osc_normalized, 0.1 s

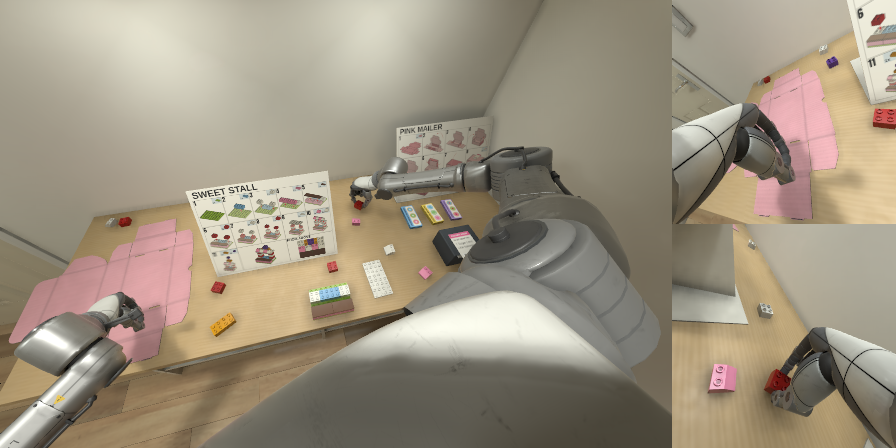R 613 -473 33, 0 -1 -100, 92 39 0, 15, tips 15 28 134, 17 70 135, 7 49 67, -11 47 60. L 539 302 102, -1 0 -100, -99 -13 1, 0, tips 18 -43 121, 20 -56 123, 7 -47 73, -11 -45 65. Base. Head -33 52. Camera 118 -41 734, 51 -33 -79, -54 -84 0

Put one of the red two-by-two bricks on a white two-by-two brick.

[-0.061, 0.032, 0.071, -0.002, -0.001, -0.014, 0.99, 0.000, 0.000, 0.000, 0.000, 0.000, 0.000, 0.000, 0.000, 0.000, 0.000, 0.000, 0.000, 0.000, 0.000, 0.000, 0.000, 0.000, 0.000, 1.00, 0.000, 0.000, 0.000, 0.000, 0.000, 0.000, 0.000, 0.000, 0.000, 0.000, 0.000, 0.000, 0.000, 0.000, 0.000, 0.000, 0.000]
